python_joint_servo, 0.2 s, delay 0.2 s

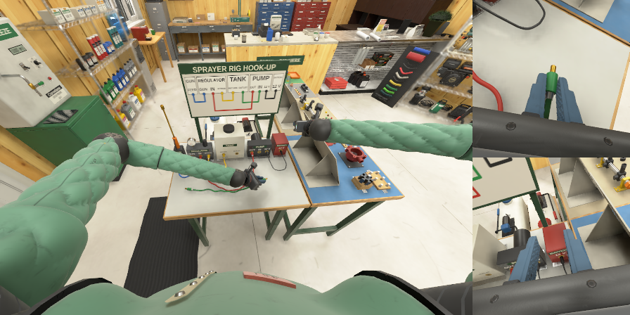R joints 87 66 -106 123 14 -55 -91, 792 -338 351, 87 0 -50, 0 -100 0, 34. L joints 70 25 -115 105 5 -25 -111, 639 -164 80, 33 -73 -60, -91 -42 0, 15. Torso joints 928. Base. Head -1 48. Camera 144 -6 835, 66 -1 -75, -2 -100 0
right.servo_j([1.514, 1.160, -1.859, 2.145, 0.236, -0.959, -1.596])
right.gripper.move(0.034)
left.servo_j([1.215, 0.428, -2.001, 1.837, 0.080, -0.443, -1.929])
left.gripper.move(0.015)
torso.move(0.928)
base.move(0.000, 0.000, 0.000)
head.move(-0.023, 0.837)

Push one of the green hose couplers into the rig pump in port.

left.servo_j([1.133, 0.395, -1.892, 1.808, 0.075, -0.719, -1.811])
left.gripper.move(0.000)
